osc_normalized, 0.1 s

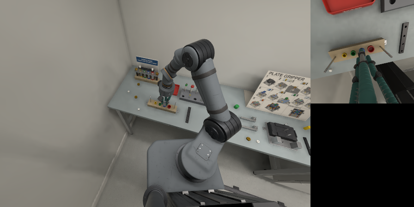R 488 69 82, 0 0 -100, 17 -99 0, 24. Camera 9 166 825, 54 -2 -84, -5 -100 0

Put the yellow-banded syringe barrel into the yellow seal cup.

[-0.001, 0.000, 0.051, 0.000, 0.000, 0.000, 0.62]
